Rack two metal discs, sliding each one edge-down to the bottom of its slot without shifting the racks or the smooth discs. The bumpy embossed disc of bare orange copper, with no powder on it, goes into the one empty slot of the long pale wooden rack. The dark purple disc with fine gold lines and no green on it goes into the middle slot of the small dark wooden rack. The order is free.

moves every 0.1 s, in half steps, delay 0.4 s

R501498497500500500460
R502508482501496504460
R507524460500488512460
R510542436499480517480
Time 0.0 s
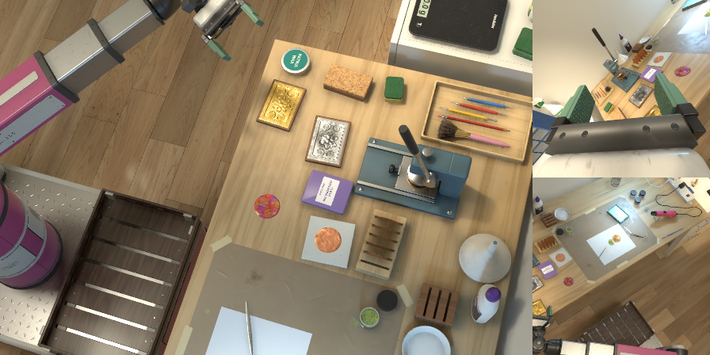C568 R458847467564511424428542446094e407847491

R513554422498476523500
R513560415498474525500
R514562412499474527500
R514562412500474526500
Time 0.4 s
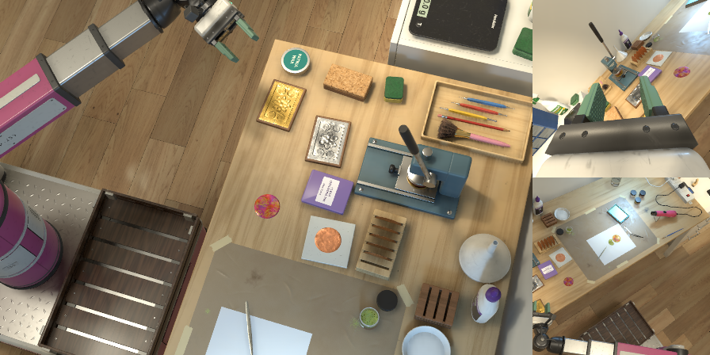C568 R459851461567514427429538442054e406848486

R514562412499474524500
R514562412499474524500
R512562413499474524500
R512562413499476524500
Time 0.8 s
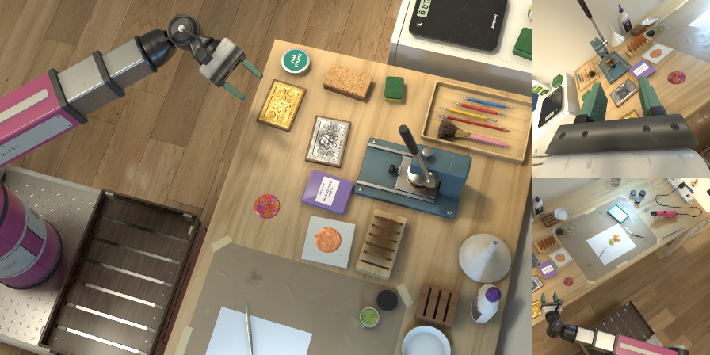C568 R462864444576526440435525428051e403854466

R511562411499476524500
R511562411499476524500
R511562411498476523500
R512560416498478523500
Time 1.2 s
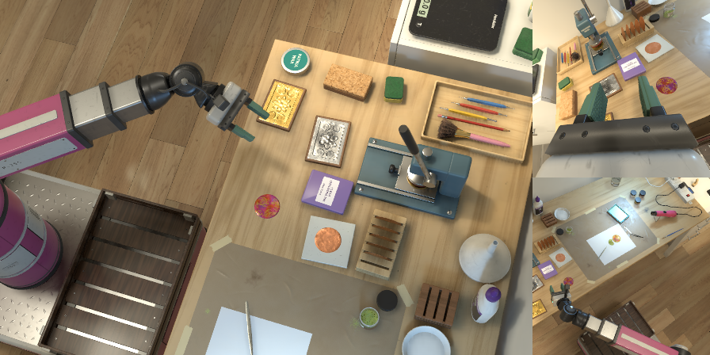C568 R465878426580540455447514417051e403860444

R509558420498478523500
R508552435499482517500
R504544459499490510500
R501536480499496506500
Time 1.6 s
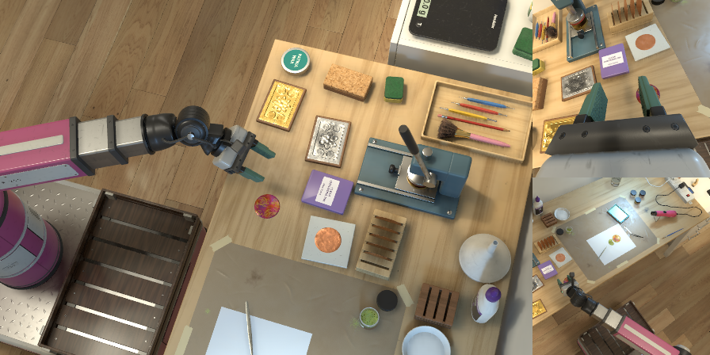C568 R468891407579553469461505408051e405867422

R500526493
R502514499
hold
R500500500
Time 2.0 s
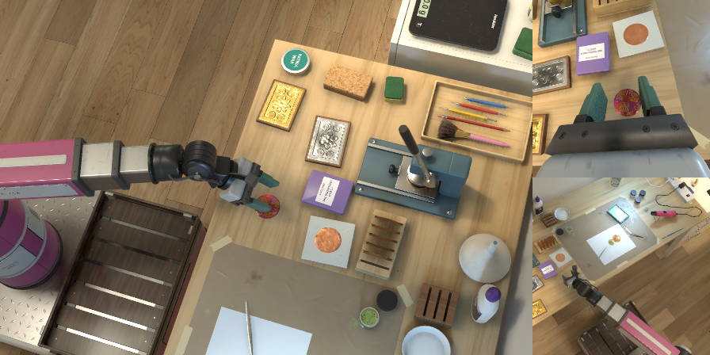C568 R469902396576561477470501404051e408873407

hold
hold
hold
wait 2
R501496497
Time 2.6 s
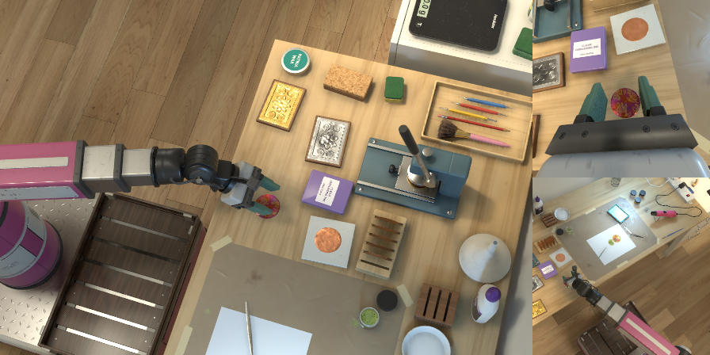C568 R469905395575561477471500404051e408876406

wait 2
R502502499500500500497
R515520497
R527538494
R529544493
R520536494
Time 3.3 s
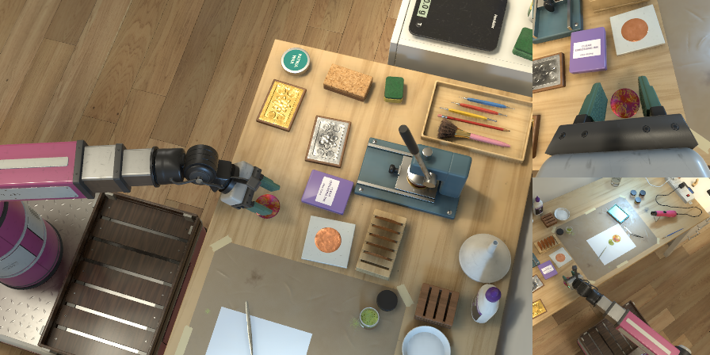C568 R469905395575561477471500404051e408875406

R509526496
R502518499
hold
hold
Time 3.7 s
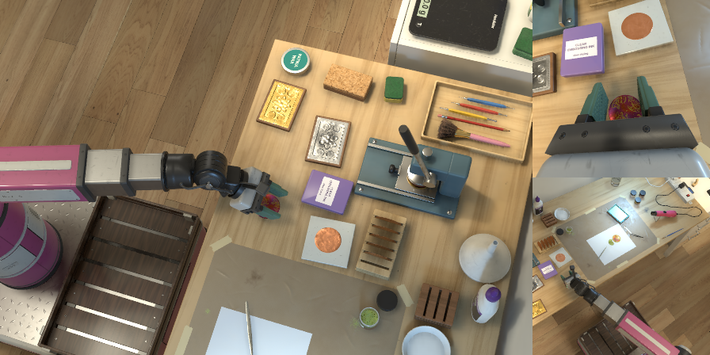C568 R474912394575561477470500404048e412881405

hold
R502500499
R502502499
hold
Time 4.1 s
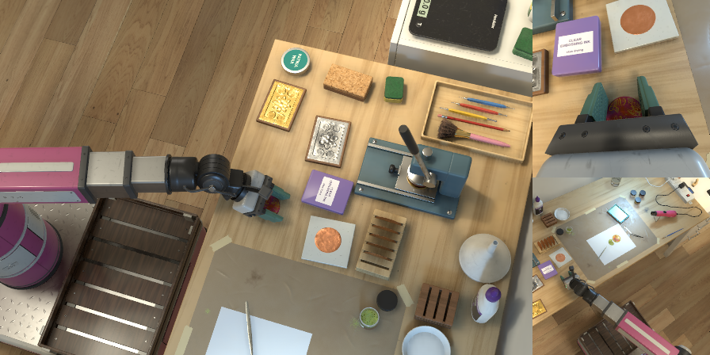C568 R475916394575561477470500404048e414885405

hold
R499500498
R496502501
R491502501
R488502503
R482502505
R472502509
R458500513
R448500515
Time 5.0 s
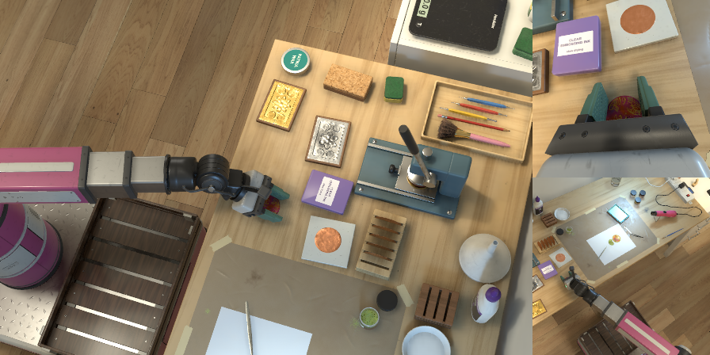C568 R474916394576561477470500404048e413885405

R442502517
R438500519
R434500519
R434500519
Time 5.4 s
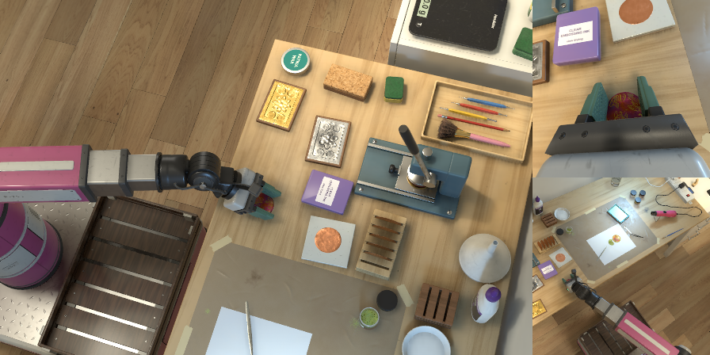C568 R468916396576561477470500405048e408885407

R440500518
R451500516
R466500510
R482500505
